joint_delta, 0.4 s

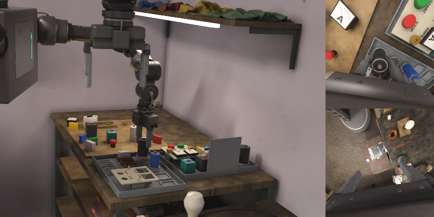R joints 154 46 -148 96 -83 38 -164, 461 -477 448, 0 0 -100, 97 26 0, 110. L joints 89 21 -116 89 -64 0 15, 540 188 79, 0 0 -100, 60 -80 0, 52. Torso joints 839. Camera 514 -1391 628, 6 97 -25, 100 -4 7

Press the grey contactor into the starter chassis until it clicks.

R501500500502500500501500 L537526516555471511516500
